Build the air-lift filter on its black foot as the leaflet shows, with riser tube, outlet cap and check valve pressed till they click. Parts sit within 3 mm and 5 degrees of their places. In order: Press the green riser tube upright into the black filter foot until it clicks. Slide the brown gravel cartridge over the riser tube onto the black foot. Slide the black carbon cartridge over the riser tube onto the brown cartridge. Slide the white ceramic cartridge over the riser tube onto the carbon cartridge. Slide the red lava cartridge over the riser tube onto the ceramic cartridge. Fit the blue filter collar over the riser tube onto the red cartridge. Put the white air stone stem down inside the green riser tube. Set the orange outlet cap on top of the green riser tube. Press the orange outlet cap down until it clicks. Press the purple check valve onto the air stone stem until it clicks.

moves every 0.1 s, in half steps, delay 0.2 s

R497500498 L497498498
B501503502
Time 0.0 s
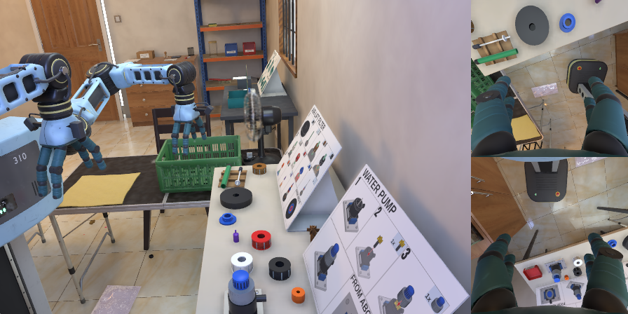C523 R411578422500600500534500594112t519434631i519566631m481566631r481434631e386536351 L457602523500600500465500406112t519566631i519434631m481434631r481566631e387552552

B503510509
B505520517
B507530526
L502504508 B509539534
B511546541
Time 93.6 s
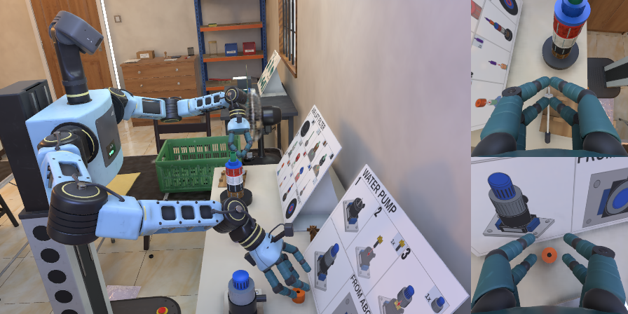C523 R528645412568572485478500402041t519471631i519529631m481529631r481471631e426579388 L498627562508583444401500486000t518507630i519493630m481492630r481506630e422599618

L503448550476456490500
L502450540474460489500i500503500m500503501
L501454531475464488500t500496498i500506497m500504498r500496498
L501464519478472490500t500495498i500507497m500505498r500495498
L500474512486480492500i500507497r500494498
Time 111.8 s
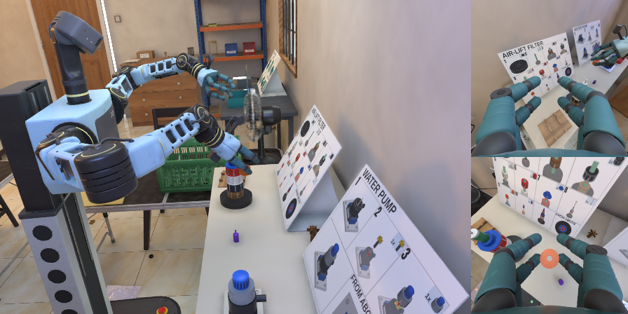C523 R502605491557573538556500417022t519481631i519518631m481520631r481480632e440565399 L487575578570541441435500424026t518521631i519479631m481479631r481521631e378569634

R463460636503460499500e550474585
R467486629504462498500m500487496e547488583
R473512614504466498500r500512496e541502577
R480536579
R489546542503486499500m500486495
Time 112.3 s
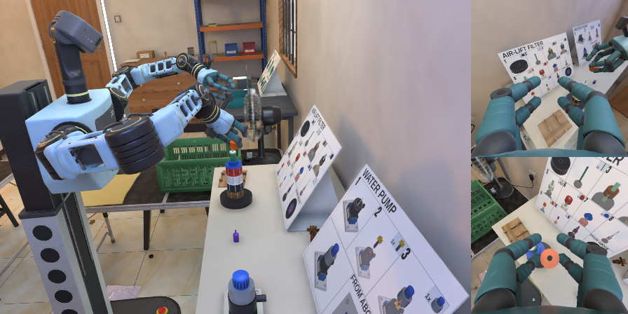C523 R494596520544573553577500436022t519481631i519518631m481521632r481480632e452559418 L487575578570541441435500424026t518521631i519479631m481479631r481521631e378569634

R494538515503494499500r500513495
hold
Rm500486495
hold
Rm500485495
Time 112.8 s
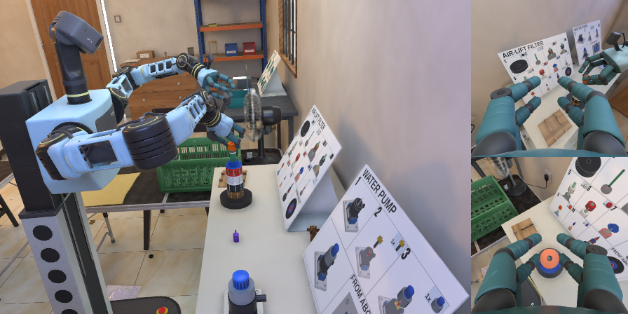C523 R492603528540572557582500443022t519481631i519518631m481520631r481480631e454561421 L487575578570541441435500424026t518521631i519479631m481479631r481521631e378569634

Rr500514495
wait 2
R500498496
hold
Rm500484495r500515495
Rm500484494
hold
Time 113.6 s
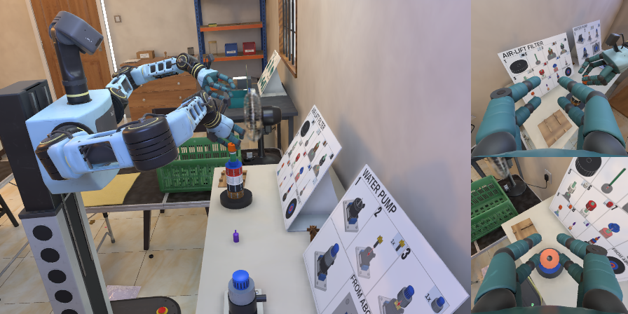C523 R493603528540572557582500443022t519481631i519518631m481520631r481480631e454562421 L487575578570541441435500424026t518521631i519479631m481479631r481521631e378569634

hold
R496502500m500484494
R495504501
R495508501r500516495
R496510500m500483494r500516494
R497512498
R497510498
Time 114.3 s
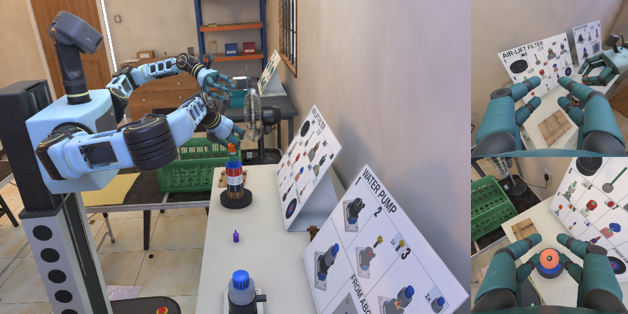C523 R492604528540572557582500443022t519481631i519518631m481520631r481480631e454562422 L487575578570541441435500424026t518521631i519479631m481479631r481521631e378569634

R498508496r500517494
R499504495
R500502496
R499502497m500482493
R499506497
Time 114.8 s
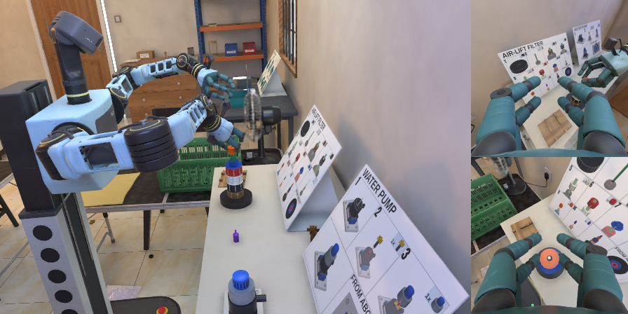C523 R492606528540572557582500443022t519481631i519518631m481520631r481480631e455563421 L487575578570541441435500424026t518521631i519479631m481479631r481521631e378569634

R497508498
Rr500518493
hold
hold
R499500497
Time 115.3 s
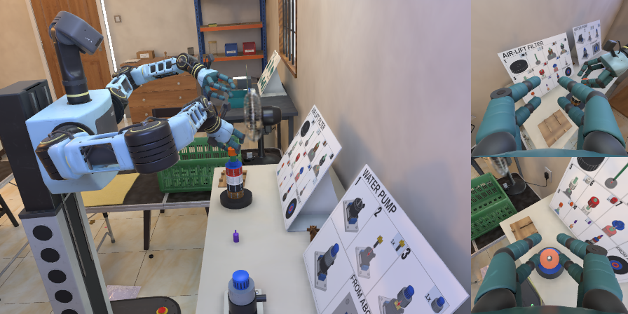C523 R492607528540572557582500443022t519481631i519518631m481520631r481480631e455563421 L487575578570541441435500424026t518521631i519479631m481479631r481521631e378569634

hold
Rm500481493r500519493
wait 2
R498504499496500502500
R498508499495500504500t500494500i500506500m500487494r500513494
R498508499i500507500m500489494r500512494
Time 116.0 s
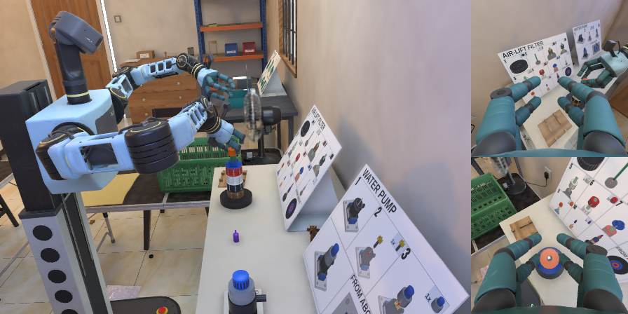C523 R492607528540572557582500443022t519481631i519518631m481520631r481480631e455564421 L487575578570541441435500424026t518521631i519479631m481479631r481521631e378569634

Rm500489494r500511494
Rm500490495r500510495
Rm500491496r500508496
Rm500492497r500508497
Rm500493497r500507498
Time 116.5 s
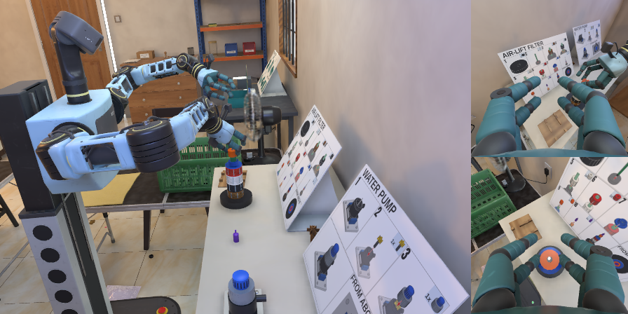C523 R492609528539574555582500443034t519475631i519525631m481520629r481480629e455564422 L487575578570541441435500424026t518521631i519479631m481479631r481521631e378569634

Rm500494498r500506498
Rm500495499r500505499
Rm500496499r500504499
Rm500496500r500503500
R498498499498500499500m500497500r500503500
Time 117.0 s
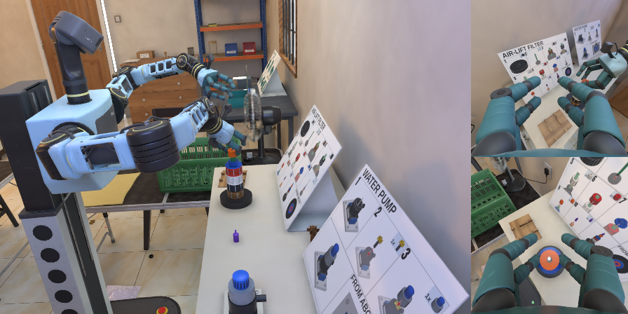C523 R492609528539574555582500443034t519475631i519525631m481521629r481479629e455564422 L487575578570541441435500424026t518521631i519479631m481479631r481521631e378569634

Rm500498500r500502500
Rm500499500r500501500
R498500496500500500500m500499500r500500501
Rm500500501
R498498496m500501501r500499501
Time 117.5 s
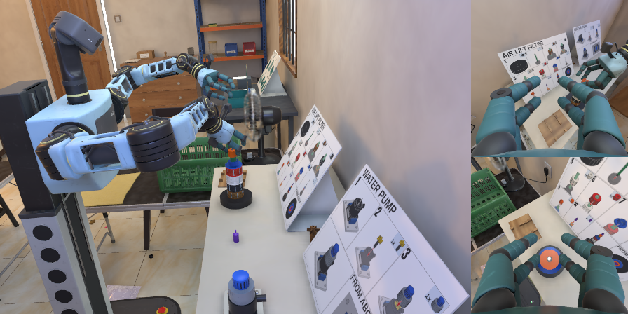C523 R492609528539574555582500443035t519475631i519525631m481521630r481478630e455563423 L487575578570541441435500424026t518521631i519479631m481479631r481521631e378569634

Rm500502500
R498498499m500503500r500498500
Rr500498500
Rm500502500
Rr500498500
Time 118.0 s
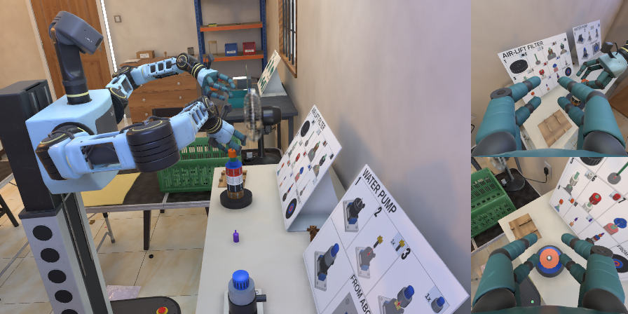C523 R492609528539574555582500443035t519475631i519525631m481524631r481476631e455563423 L487575578570541441435500424026t518521631i519479631m481479631r481521631e378569634

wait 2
R499484497
R499470497t500506500i500496500m500496500r500505500
R499468497
R497476498t500506499i500496500m500496500r500505499
R497488498t500506499i500496500m500496500r500506499
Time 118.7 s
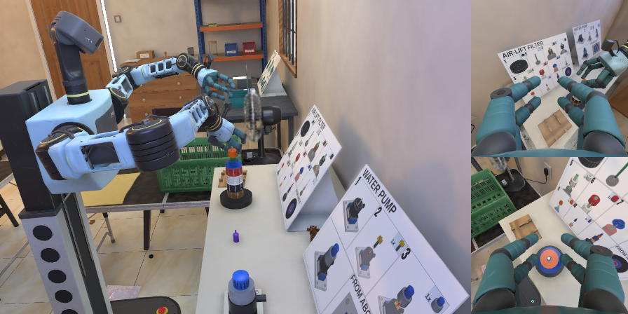C523 R493606528539574555582500442028t519479632i519523631m481523631r481477631e455562423 L487575578570541441435500424026t518521631i519479631m481479631r481521631e378569634

Rt500506500i500496500m500496500r500505500
Ri500496500m500496500
Rt500504500i500496500m500496500r500504500
Rt500505500i500496500m500496500r500505500
Rt500505500i500496500m500496500
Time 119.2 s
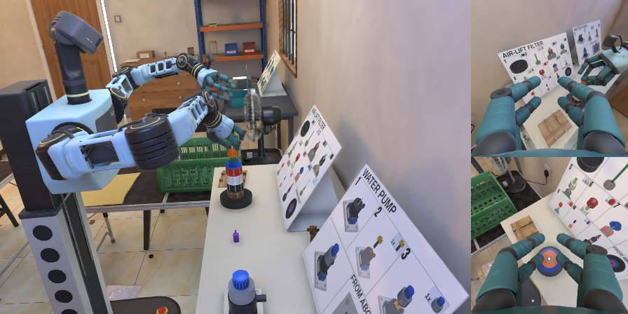C523 R492604528539574555582500443015t519487631i519517631m481517631r481484631e455562423 L487575578570541441435500424026t518521631i519479631m481479631r481521631e378569634

Rt500505500i500496500m500496500r500504500
R499504497t500505500i500496500m500496500r500504500
R499510497t500504500i500496500m500496500r500504500
R499516497t500503500i500496500m500496500r500504500e501498503
R498524496i500496500m500496500r500505500e502504501
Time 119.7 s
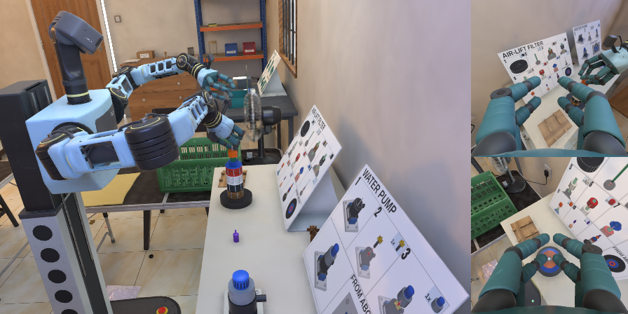C523 R492604528539574555582500443001t519494631i519512631m481512631r481489631e455562423 L487575578570541441435500424026t518521631i519479631m481479631r481521631e378569634

R499528497i500496500m500495500r500505500
R499528497i500495500m500494500r500506500
Ri500495500
R501530498m500495499
R501528498t500504498i500494497m500492497r500507497
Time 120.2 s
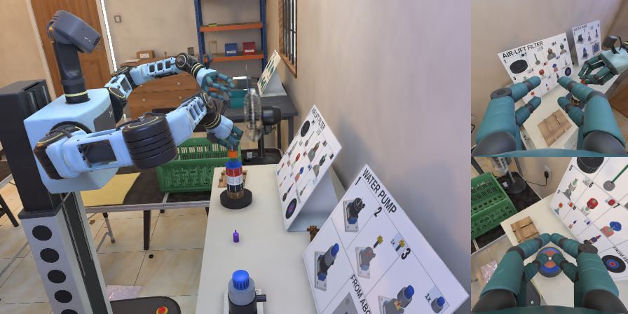C523 R492604528540573556582499442000t519495632i519508632m481512632r481491632e455562422 L486575578570541441435501424026t518521631i519479631m481479631r481521631e378569634

R501518498t500505498r500507497
R502506497r500507497
R502504497
hold
hold
Ri500495498
